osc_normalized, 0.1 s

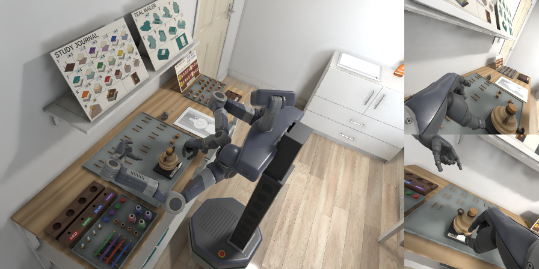R 300 219 180, 11 23 -97, 99 7 13, 2, tips 15 34 124, 16 59 125, 7 43 74, -10 40 66, -22 39 59. L 475 409 246, -17 -76 -63, -93 33 -14, 59, tips 15 3 124, 15 -97 126, 6 -44 74, -10 -41 66, -21 -40 59. Base. Camera -193 1053 1321, 33 -63 -70, -80 -58 15

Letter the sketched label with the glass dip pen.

[0.000, 0.000, 0.000, 0.000, 0.000, 0.000, 0.55, 0.000, -0.081, 0.006, -0.006, 0.094, 0.006, 0.000, 0.000, 0.000, 0.000, 0.000, 0.000, 0.000, 0.000, 0.000, 0.000, 0.000, 0.000, 0.000, 0.000, 0.000, -0.23, 0.000, 0.000, 0.000, 0.000, 0.000, 0.000, 0.000, 0.000, 0.000, 0.000, 0.000, 0.000, 0.000, 0.000, 0.000, 0.000, 0.000, 0.000]
